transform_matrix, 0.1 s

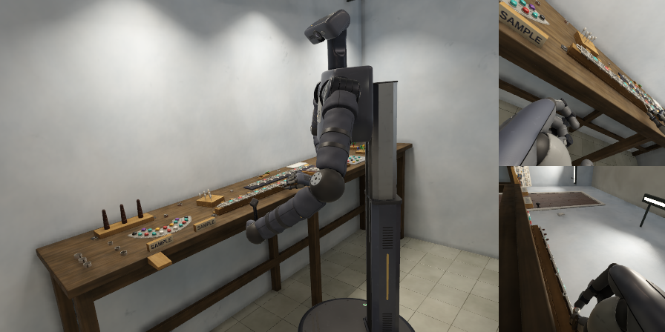R 287 -281 38, 88 -27 -38, 47 58 67, 0, tips 16 36 124, 17 56 125, 6 45 63, -10 42 56, -22 42 51. L 356 121 12, -53 -81 -24, -85 49 22, 28, tips 16 -17 107, 17 -77 108, 6 -44 74, -10 -40 66, -21 -39 60. Base. Camera 228 1330 521, 14 -97 -22, -99 -13 -9
right matrix: -0.043 0.466 0.883 0.287 0.771 0.578 -0.267 -0.281 -0.635 0.670 -0.385 0.038; gripper: 0.000; thumb: 0.016 0.036 0.124; index: 0.017 0.056 0.125; middle: 0.006 0.045 0.063; ring: -0.010 0.042 0.056; little: -0.022 0.042 0.051
left matrix: 0.061 -0.847 -0.529 0.356 -0.318 0.486 -0.814 0.121 0.946 0.218 -0.240 0.012; gripper: 0.028; thumb: 0.016 -0.017 0.107; index: 0.017 -0.077 0.108; middle: 0.006 -0.044 0.074; ring: -0.010 -0.040 0.066; little: -0.021 -0.039 0.060
base: 0.000 0.000 0.000

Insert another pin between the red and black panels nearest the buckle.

right matrix: -0.043 0.466 0.884 0.295 0.771 0.578 -0.268 -0.287 -0.636 0.670 -0.384 0.038; thumb: 0.018 0.048 0.120; index: 0.019 0.044 0.121; ring: -0.011 0.043 0.056
left thumb: 0.016 -0.017 0.106
